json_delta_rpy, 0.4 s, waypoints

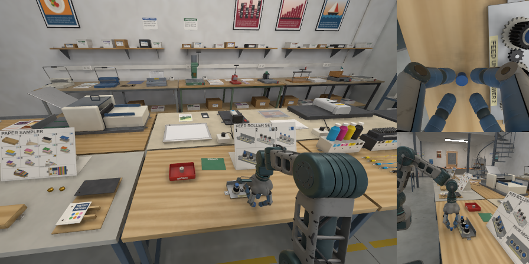R 419 -265 44, 1 0 -100, 49 -87 1, 37, tips 0 -28 158, 28 0 158, 0 28 158, -28 0 157. Base. Camera 27 138 702, 84 -24 -49, -27 -96 0

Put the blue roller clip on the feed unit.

{"arm": {"position": {"x": -0.8, "y": 1.1, "z": -24.8}, "rotation": {"roll": 0.5, "pitch": 0.3, "yaw": 0.5}, "thumb": {"thumb_x": 0.0, "thumb_y": 0.4, "thumb_z": 0.0}, "index": {"index_x": -0.6, "index_y": 0.0, "index_z": -0.1}, "middle": {"middle_x": 0.0, "middle_y": -0.3, "middle_z": 0.0}, "ring": {"ring_x": -0.1, "ring_y": 0.0, "ring_z": 0.0}}, "base": {"forward": -0.1, "left": 0.0, "turn_left": 0.0}}
